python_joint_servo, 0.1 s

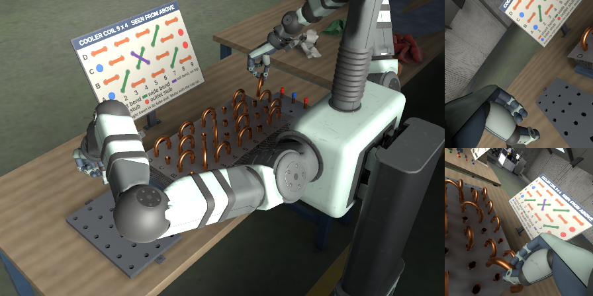R joints 157 19 -18 114 -28 -21 -38, 474 -252 1106, -10 16 -98, 86 51 0, 7, tips 12 15 106, 16 35 98, 4 35 95, -8 28 56. L joints 151 75 46 114 69 2 -55, 468 379 1114, -1 1 -100, -100 1 1, 18, tips 13 -4 104, 16 -35 98, 4 -35 94, -8 -27 57. Torso joints 802. Base. Camera -284 782 1838, 51 -59 -63, -75 -66 0
right.servo_j([2.738, 0.336, -0.321, 1.987, -0.494, -0.368, -0.671])
right.gripper.move(0.007)
right.move_thumb(0.012, 0.015, 0.106)
right.move_index(0.016, 0.035, 0.098)
right.move_middle(0.004, 0.035, 0.095)
right.move_ring(-0.008, 0.028, 0.056)
left.servo_j([2.631, 1.315, 0.807, 1.984, 1.204, 0.043, -0.963])
left.gripper.move(0.018)
left.move_thumb(0.013, -0.004, 0.104)
left.move_index(0.016, -0.035, 0.098)
left.move_middle(0.004, -0.035, 0.094)
left.move_ring(-0.008, -0.027, 0.057)
torso.move(0.802)
base.move(0.000, 0.000, 0.000)

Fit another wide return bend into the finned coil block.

right.servo_j([2.664, 0.281, -0.193, 1.933, -0.507, -0.367, -0.638])
right.gripper.move(0.000)
right.move_thumb(0.012, 0.022, 0.105)
right.move_index(0.016, 0.033, 0.097)
right.move_middle(0.004, 0.032, 0.093)
right.move_ring(-0.008, 0.027, 0.057)
left.move_thumb(0.012, -0.005, 0.104)
